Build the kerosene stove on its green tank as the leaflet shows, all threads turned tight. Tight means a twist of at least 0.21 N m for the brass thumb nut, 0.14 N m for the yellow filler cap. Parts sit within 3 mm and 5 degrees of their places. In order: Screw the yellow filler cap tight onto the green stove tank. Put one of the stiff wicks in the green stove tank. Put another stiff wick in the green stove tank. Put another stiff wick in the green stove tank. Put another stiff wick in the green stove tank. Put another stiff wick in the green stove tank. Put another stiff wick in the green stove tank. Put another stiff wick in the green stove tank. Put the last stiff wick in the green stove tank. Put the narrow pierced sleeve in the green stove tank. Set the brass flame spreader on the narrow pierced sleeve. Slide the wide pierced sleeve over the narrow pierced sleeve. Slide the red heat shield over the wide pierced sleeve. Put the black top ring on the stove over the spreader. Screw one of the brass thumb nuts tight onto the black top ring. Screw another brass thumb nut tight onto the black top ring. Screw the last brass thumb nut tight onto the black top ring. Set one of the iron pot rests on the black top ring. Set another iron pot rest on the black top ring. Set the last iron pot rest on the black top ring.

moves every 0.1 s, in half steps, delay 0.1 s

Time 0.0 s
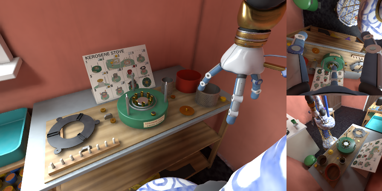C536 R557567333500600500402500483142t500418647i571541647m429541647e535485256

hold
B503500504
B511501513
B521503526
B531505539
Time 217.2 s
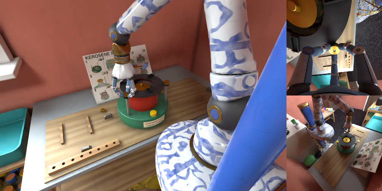C536 R479598387499600499466499406023t500481645i517509646m483510646e540491353

R500498500500618500500
R500498500500616500500
R500498500500616500500
R500498500500618500500
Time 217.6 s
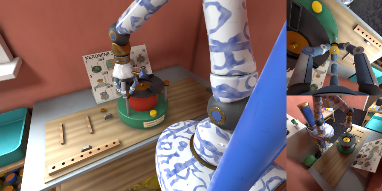C536 R479598387499600500407499462023t500481646i517509646m483509646e538490351

R500498500500618500500
R500498500500616500500
R500498500500616500500
R500498500500618500500
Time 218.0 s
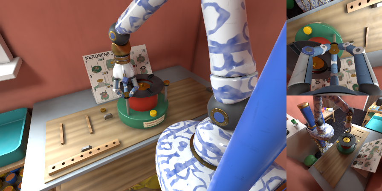C536 R479598387500600500410500544023t500480646i517509646m483509646e536490348

R500498500500618500500
R500498500500616500500
R500498500500618500500
R500498500500616500500t500509496i487495494
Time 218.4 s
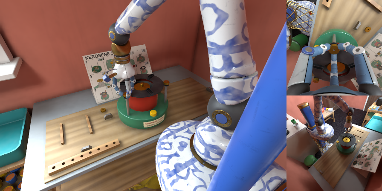C536 R479598387500600500472500596023t500480646i517508646m483509646e534490347

R499498499501584501500
R499498499501540501500i485496493m510491494
hold
R499498501i485497493m509489494
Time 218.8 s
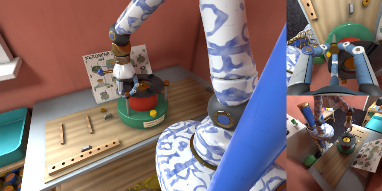C536 R479598387500600500530500595023t500480646i518507646m484511646e534490345

R499498501500500500500t500510496i484497493m510488493
R499498501500532500500t500517492i475492486m519484487
R499498501500578500500t500523487i468488479m527481480
R499498501500576500500m527482480
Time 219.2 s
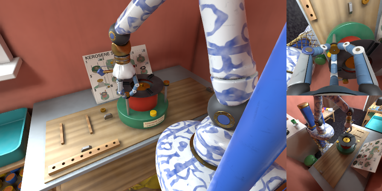C536 R479598387500600500538500592022t500481646i518507646m484509646e533490345

R499498501500540500500i468488478
Ri467490478m525480480
hold
hold
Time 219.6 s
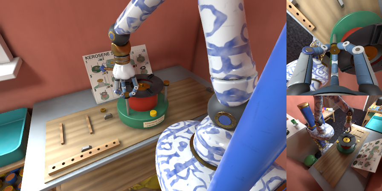C536 R479598387500600500567500574021t500482645i518506646m486510646e533490344

R500496503500526500500t501522488i466491479m524478481
R500496503500560500500
R500498503500558500500t501522488i466493479m524477480
R501498501500530500500t501521488i467497480m524475479
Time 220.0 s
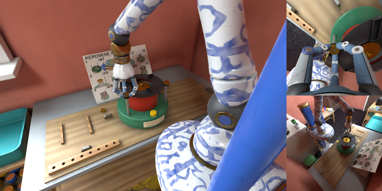C536 R479598387500600500580500559020t500482645i517503645m485512646e532490344

Rt501521488i466499480m522472479
hold
R503496500501502501500t501521488i466501480m521470478
R503496500501518501500
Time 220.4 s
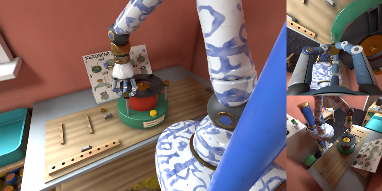C536 R479598387500600499587500549020t500482645i517502645m486513646e532490344

R501498499500540500500t501521488i465502480m521469478
R501498499500540500500
Rt501521488i465504480m520468477
hold
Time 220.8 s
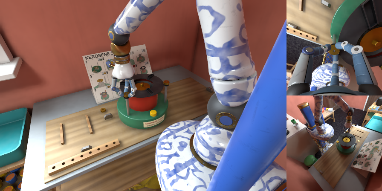C536 R479598387500600500595500531020t500482645i517502645m486513646e532490343

Rt501521488i464505480m519466477
Rt501519489i467502481m521470478
R501496499t501509496i485498493m510485493
Rt500499500i500499500m501500500
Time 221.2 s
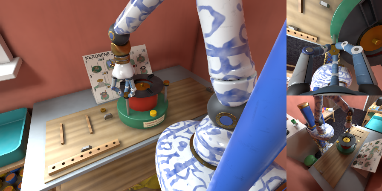C536 R479598387500600500595500530020t500482645i517503645m485513646e532490343

R501496499i501501500m499501500
Rt500499500i501502500
Rt500499500i501502500m498500500
Rt500497500i502503500m496501500
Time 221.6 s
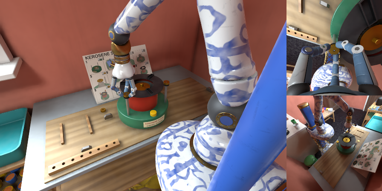C536 R479598387500600500596500529025t500480646i520502645m485515647e532490343

Rt500491500i506508500m491501500
Rt500492501i505511501m492500500
Rt500495501i504508501
Ri501505501
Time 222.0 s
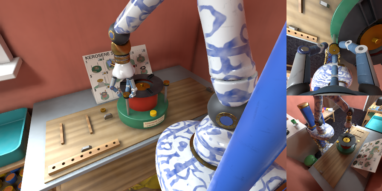C536 R479598387500600500596500529039t500472646i524511646m477515647e532490343

R500498500m499499500
R500488500
R500474500500498500500t500499500i501501500m499500500
R489462509500484500500
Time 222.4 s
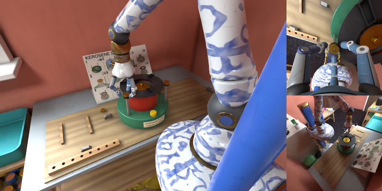C536 R479596387500600500596500529041t500472647i525514647m475514647e532490343

R470458521500464500500
R448478536500440500500
R431510548501422499500
R426532551501412499500
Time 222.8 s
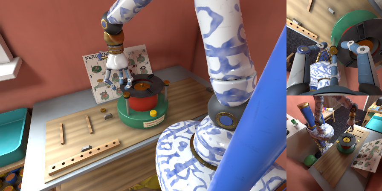C536 R471590392500600500582500557042t500471647i526514647m475515647e530491345

R429538548500410500500
R437538542499408501500
R441540541500408503500
R445546539500408503500
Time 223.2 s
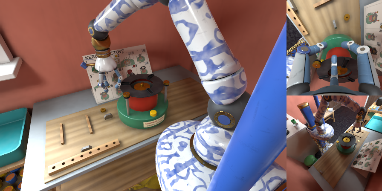C536 R457598402501600499530500595042t500471647i526514647m475515647e518500357

R449550535501408501500
R453556533501408501500
R456562530501408501500
R463572526501408501500
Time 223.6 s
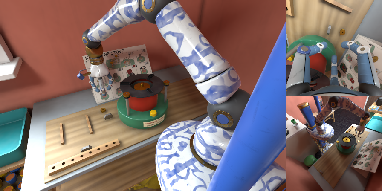C536 R446609409501600500465500594042t500471647i526514647m475515647e511512368

R467580521500408503500
R475588518500412503500
R481594515501418501500
R488586508501434501500
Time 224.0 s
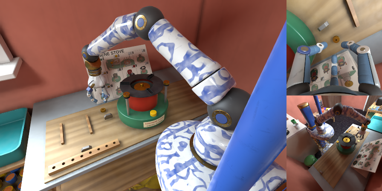C536 R440627413500600499416500554042t500471647i526514647m475515647e505525377

R493568502500454500500
R499538501500476500500
R500514500501490501500
hold
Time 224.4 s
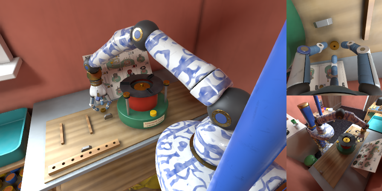C536 R439639414500600499404500528042t500471647i526514647m475515647e502535381

hold
R499510501
R499520501t500503500i497499500m502498500
R499526501t500508500i493496500m507496500
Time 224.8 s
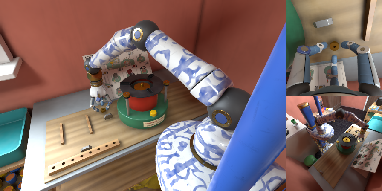C536 R439640414500600500404500527042t500471647i526514647m475515647e502535381

R499522501t500512500i490494500m510494500
R500514500t500502499i498499499m502499499
Rt500505498i493496497m507496497
Rt500508497i489494495m511493495
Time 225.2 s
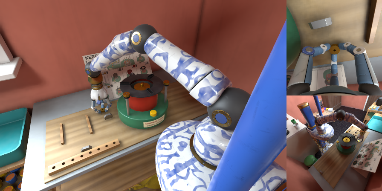C536 R439644414500600500404500527027t500479646i519511646m481511646e501538382

Rt500512496i485492494m515492494
Rm513493494
hold
R500496500
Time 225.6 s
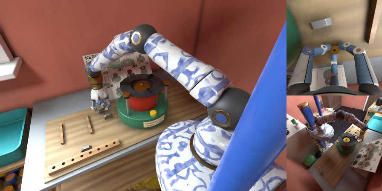C536 R439644414499600500404499527022t500481646i517510646m484509646e501538382

R500476500500492500500
R503448500500480500500i487492493
R510418504500458500500
R516398509500436500500
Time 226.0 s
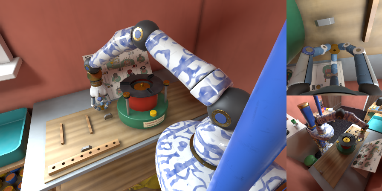C536 R439637414499600500402499518022t500481646i517510646m484509646e503535381

R528392517499418499500
R536396522499408499500e557458514
R548406528499404499500
R557416533500400500500
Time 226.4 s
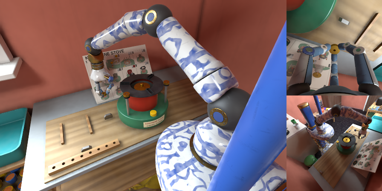C536 R445615418499600500409499459022t500481646i517509646m484509646e512525383

R564430537500400500500
R571438541500400500500
R580446546499402499500
R586450549500402497500
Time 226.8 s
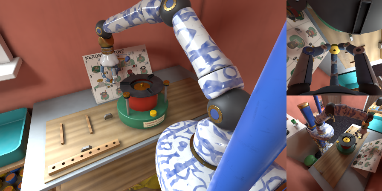C536 R459601426498600500458499409022t500481646i517509646m484509646e526518386

R589456551501410499500
R587458550500420500500
R574466541499440499500e556498513
R554474530499462499500
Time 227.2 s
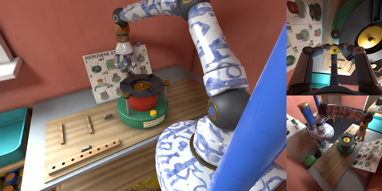C536 R477591437499600500517500402022t500481646i517509646m484509646e540515388

R530486517500482500500
Rm513495494
hold
hold
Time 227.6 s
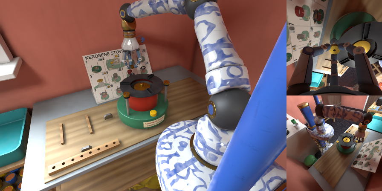C536 R482589440498600499529500404022t500481646i517509646m484510646e546514389

hold
R499512501
R496522502
R497530500
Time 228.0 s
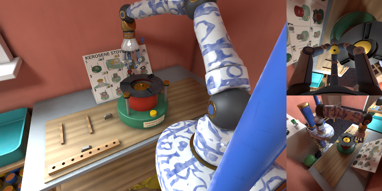C536 R482591440499600499529500404022t500481646i517509646m484510646e546515390

R500530500
R500528500
R500524500
R500514500
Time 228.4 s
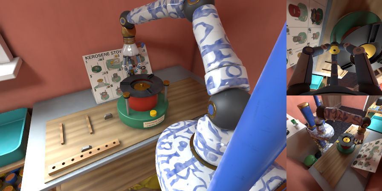C536 R481597440499600499529500404022t500481646i518509646m484510646e546517391

R500504500
R500504500i486494493m512493494
hold
R500504500500506500500
R500504500500546500500
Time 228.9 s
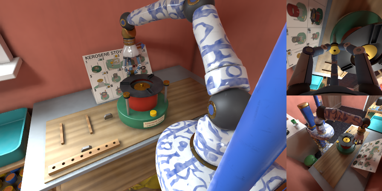C536 R482597440499600500529500404022t500482646i517510646m484510646e546517391

R500504500500590500500
R500504500500614500500
R501502499499620499500
R501502499499620499500
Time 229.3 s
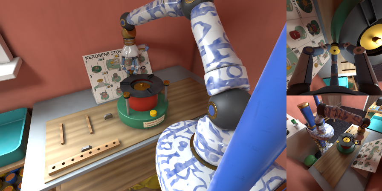C536 R482598440499600500467500405022t500482646i517510645m484510646e543514389

R501502499500620500500
R500504497500622500500
R500502497500620500500
R500502497500620500500
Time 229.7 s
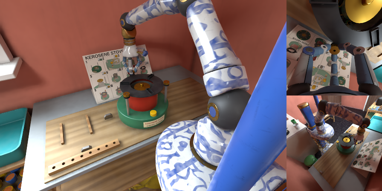C536 R482598440499600500407499463022t500481646i517510645m484509646e539512385

R500502497500620500500
R499502499499620501500e484496488
R497502497499620501500
R497502497500620500500
